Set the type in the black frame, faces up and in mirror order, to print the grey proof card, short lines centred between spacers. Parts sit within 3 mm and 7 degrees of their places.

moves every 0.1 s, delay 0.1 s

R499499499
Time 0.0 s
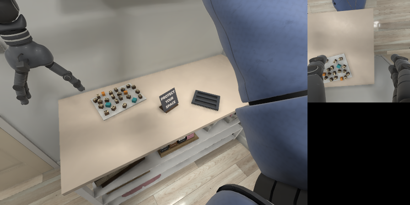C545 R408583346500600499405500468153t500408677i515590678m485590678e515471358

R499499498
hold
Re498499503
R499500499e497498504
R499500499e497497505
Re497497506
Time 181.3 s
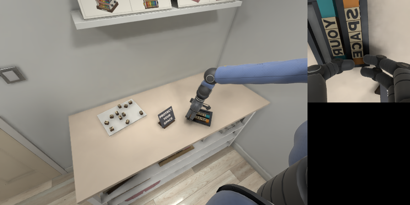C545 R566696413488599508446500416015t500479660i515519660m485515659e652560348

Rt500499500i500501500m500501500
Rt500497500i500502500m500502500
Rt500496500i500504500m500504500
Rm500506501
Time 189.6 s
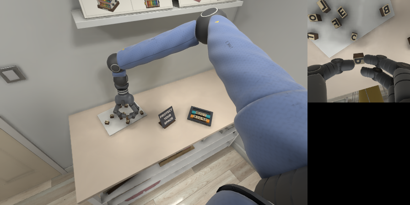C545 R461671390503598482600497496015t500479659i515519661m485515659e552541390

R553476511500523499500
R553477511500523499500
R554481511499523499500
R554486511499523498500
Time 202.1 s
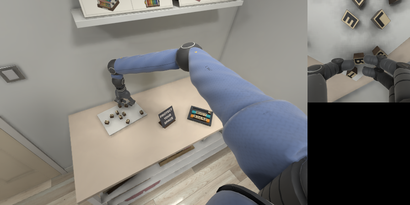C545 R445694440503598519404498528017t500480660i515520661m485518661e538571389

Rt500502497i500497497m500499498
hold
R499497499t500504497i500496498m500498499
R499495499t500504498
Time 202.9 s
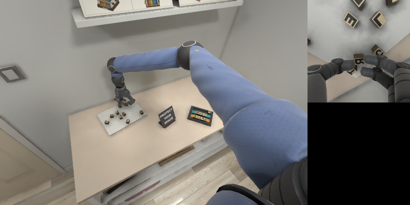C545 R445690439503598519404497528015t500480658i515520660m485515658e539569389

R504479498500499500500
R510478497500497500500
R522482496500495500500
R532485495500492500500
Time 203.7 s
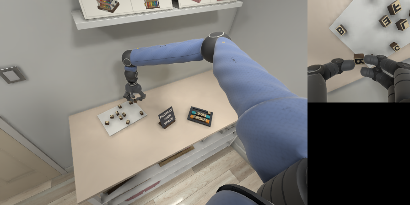C545 R467679437498598519401496510015t500480659i515520660m485515658e563561390

R555482492499486500500e561489489
R554477493499486500500e560486487
R554479492498487500500e557490484
R554474494499487500500e556487481
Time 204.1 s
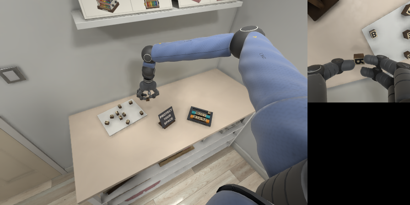C545 R490671434494598518401495490015t500480659i515520660m485515658e590554385

R554475493499487500500e556487478
R554479492499487500500e553489476
R554481493498487500500
R554487494498486500500
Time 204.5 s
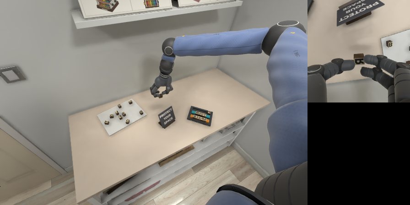C545 R513661432490598515405494471015t500480659i515520660m485515658e613547376

R554495494499486500500
R554503493499487500500e543503472
R554509493499487500500e538503473
R554513493499487500500
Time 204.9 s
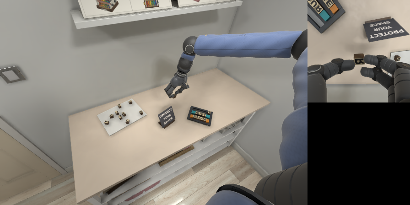C545 R536661429486598511412493452015t500480659i515520660m485515658e633547364

R554515493499487500500
R554515493499487500500i500494498
R554516493499487499500
R554518493499487499500
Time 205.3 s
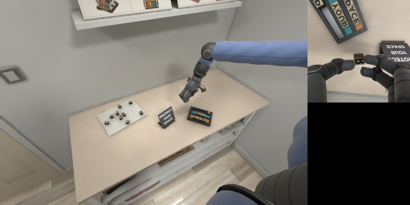C545 R559668427484598507424492436015t500480659i515520661m485515658e648550352

R554519493499487500500e521506477
R554519493499487500500e519503480
R549520494500488500500
R541521494500489499500
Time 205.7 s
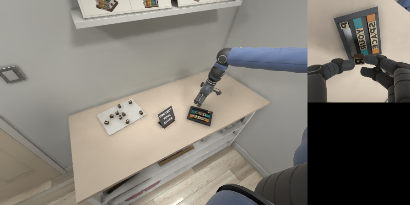C545 R582676425483598502437491423015t500480659i515519661m485515658e657552342

R530522494500492499500
R521518497500495500500
R512516498500497500500
R506512498
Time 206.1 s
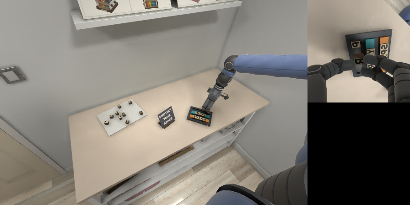C545 R594686423483598500446490416015t500480659i515519661m485515658e661555338

R501506499
hold
hold
hold
R499499498497497498500
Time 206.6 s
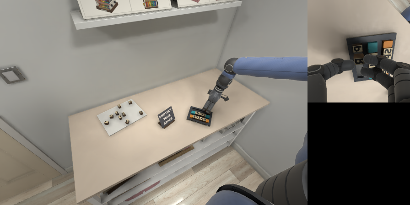C545 R595689423483598500447491416015t500480659i515519661m485515658e660556338

R499501499494495497500
R498503500495496498500
R499505499
R500505497
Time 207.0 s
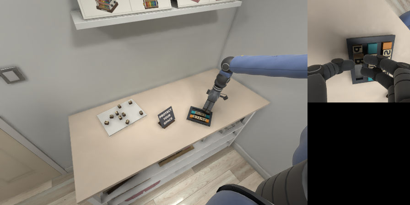C545 R595690423485599494450487414015t500480659i515519661m485515658e656556343

R501505498
R500504499
R499503499
R499501499
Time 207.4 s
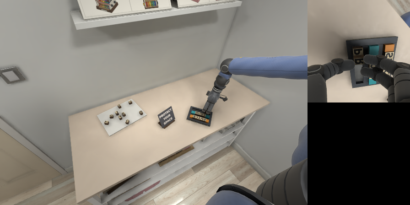C545 R595693423485599493451487414015t500480659i515519661m485515658e656557344

R500500500
R500499499502500499500
R500500498503500499500
R500501497504500499500
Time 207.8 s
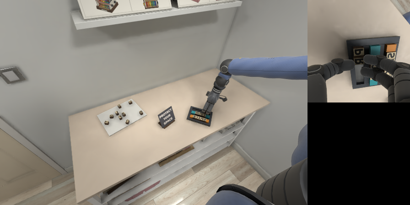C545 R595694423486599494450488414015t500480659i515519661m485515658e656558343

R499503497504500499500
R499503498
R500502498501500499500
hold
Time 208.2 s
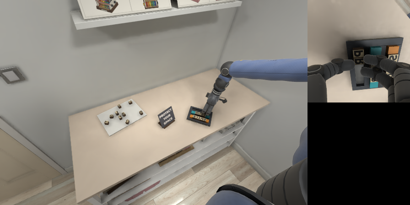C545 R595696423487599499450492414015t500480659i515519661m485515658e657558342

hold
hold
Rt500502499i500497498
Rt500501500i500499500
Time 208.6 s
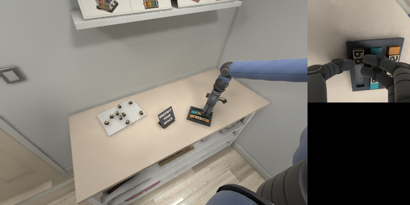C545 R596696422488599499450493413015t500480659i515519661m485515658e657558342

Rt500498500i500502500m500502500
Rt500497500i500503500m500503500
Rt500496500i500504500m500504500
R499498499i500502500m500505501
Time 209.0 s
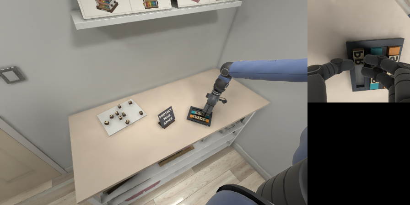C545 R596696422488599499450493413019t500478659i515521661m485517659e657558342

Rm500504501
Rm500503501
R499497499i500500499m500502501
R499494499
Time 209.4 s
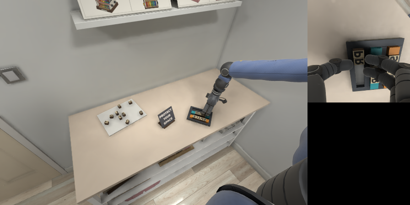C545 R596696422488599499450493413024t500476659i515523661m485521659e657558342

R499491499e499495500
R500487498
R496480498
R491472498500502500500
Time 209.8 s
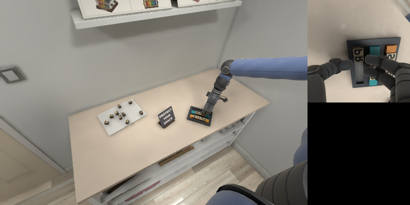C545 R596692422488599499450493413024t500476659i515523660m485522660e658556341

R481469498500503500500
R471471497500505500500
R459473497500506500500
R450471497501508501500
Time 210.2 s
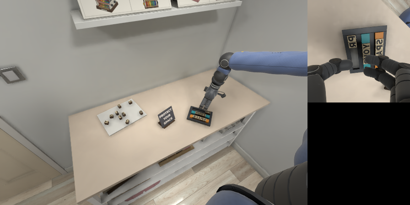C545 R586680422488599500445493417024t500476659i515523660m485522660e658554341

R445469496501509501500
R445468495500509500500e480489521
R444470496500509500500e477485524
R444471496501509501500
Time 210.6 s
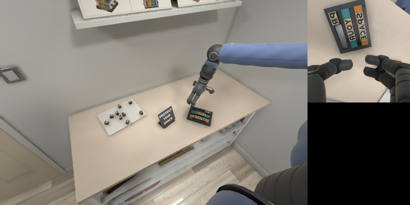C545 R564668421488599503435494424024t500476659i515523660m485522660e652550347

R445477495501509501500
R445483496500509501500
R444489496500509501500e467496527
R444495496501509500500e465496527
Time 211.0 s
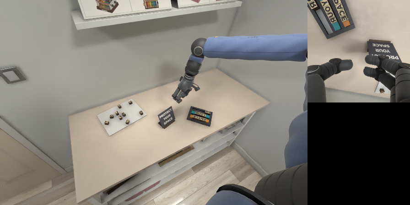C545 R541660420487599506425494434025t500476659i515523660m485522660e642547358

R445498495501509500500e464498526
R445498495501509501500
R444499496501508501500
R445505495501508500500
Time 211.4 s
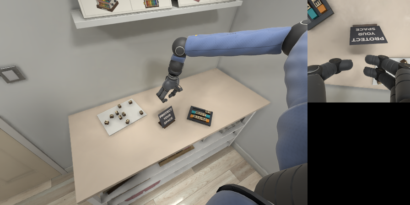C545 R518659418488599509417495444025t500476659i515523660m485522660e626545369

R445511495501509500500e455508524
R445517496501509501500e453510522
R445523496502509501500e450515521
R445527495502509500500
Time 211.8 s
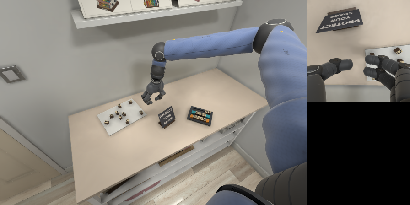C545 R495665417490599511411496455025t500476659i515523660m485522660e606546380

R444525496502509500500
R444527495501509501500e447523514
R445523495501509501500e447520511
R445519496502509500500e445518509
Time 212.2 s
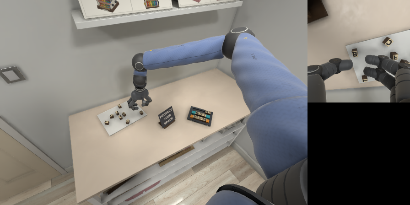C545 R471678416491599513405496468024t500476659i515523660m485522660e582556387

R445514496502509500500e442514507
R445511495502509500500
R445507496502509500500
R445506495502509500500
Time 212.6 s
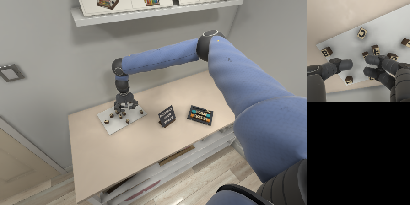C545 R448682414494598516402497481024t500476659i515523660m485522660e558560390

R449507495501508500500e447510496
R455506496501507500500
R464507497501506500500
R475510497501504500500
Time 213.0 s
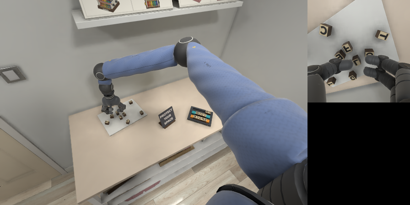C545 R428687413497598518400498493025t500476659i515523660m485522660e535565389

R485506499501502501500
R493504498501501501500
R497502498
hold
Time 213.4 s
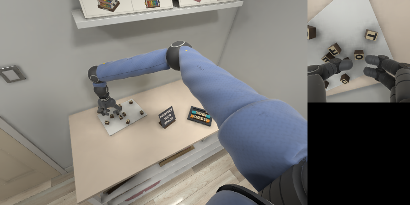C545 R423690413497598518400497496025t500476659i515523660m485522660e527569388

R499499499
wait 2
R500502499500501500500
R501506500
R500508500500501500500
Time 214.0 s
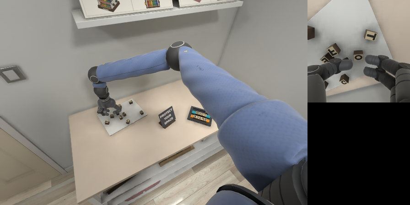C545 R423691413497598519400497496025t500476659i515523660m485522660e527569387

R500507499
R500504499
R500502499
hold
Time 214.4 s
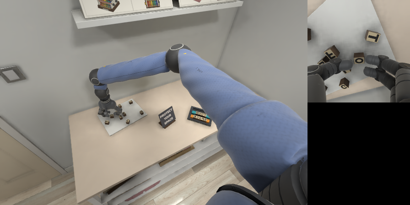C545 R423694413497598518400497497025t500476659i515523660m485522660e527572387

R499500499
hold
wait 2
Rt500506500i500495500m500495500
hold
